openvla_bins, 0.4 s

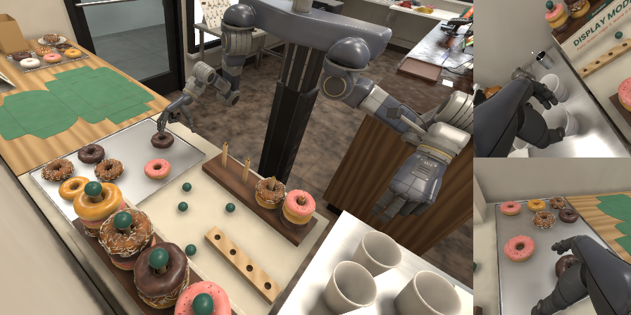R -223 -101 940, 3 97 24, -98 8 -20, 96, tips 15 -12 123, 23 105 124, 6 106 125, -10 40 66, -21 39 59. L 330 110 560, -10 72 68, 65 -48 60, 39, tips 15 -20 125, 24 -74 125, 6 -74 125, -10 -40 66, -21 -39 59. Base. Camera 689, 9 -72 -68

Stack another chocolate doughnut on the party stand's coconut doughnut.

80 120 152 128 128 128 255 128 128 128 128 128 128 128 128 128 128 128 128 128 128 128 128 128 128 128 128 128 105 128 128 128 128 128 128 128 128 128 128 128 128 128 128 128 128 128 128
